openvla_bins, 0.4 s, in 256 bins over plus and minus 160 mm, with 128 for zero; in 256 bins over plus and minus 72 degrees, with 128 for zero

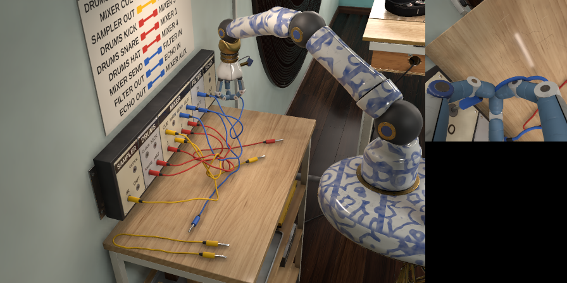R 58 -150 1649, 2 82 57, 12 56 -82, 0, tips 0 -10 133, 5 3 133, -6 3 133. Base. Camera 896, -5 -83 -56

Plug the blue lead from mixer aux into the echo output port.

119 129 132 133 120 140 0 128 130 127 125 126 125 131 126 126 128 128 128
